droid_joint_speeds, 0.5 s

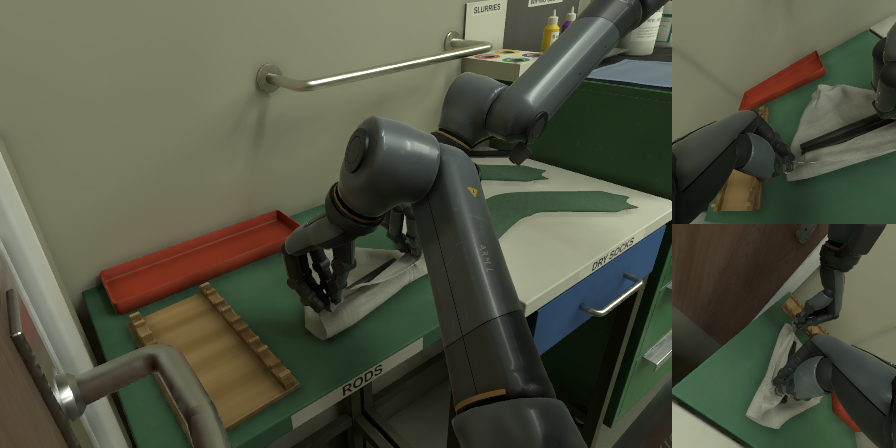R joints 81 56 -102 118 66 -24 5, 490 0 55, 13 -2 -99, 14 99 0, 0, tips 15 42 124, 24 51 125, 6 53 126, -13 48 121. L joints 6 21 -29 122 -4 -94 48, 497 168 62, -6 -1 -100, -96 -26 6, 0, tips 16 -42 124, 24 -51 125, 6 -50 126, -13 -47 121. Torso joints 626. Camera 125 480 425, 66 -58 -48, -69 -72 -7

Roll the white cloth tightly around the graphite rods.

[0.15, -0.08, -0.09, -0.12, 0.51, 0.08, -0.30, 1.00, 0.000, 0.000, 0.000, 0.000, 0.000, 0.000, 0.000, 0.000, 0.000, 0.000, 0.000, 0.000, 0.18, -0.08, 0.12, -0.21, 0.29, -0.18, -0.09, 1.00, 0.000, 0.000, 0.000, 0.000, 0.000, 0.000, 0.000, 0.000, 0.000, 0.000, 0.000, 0.000, -0.003]
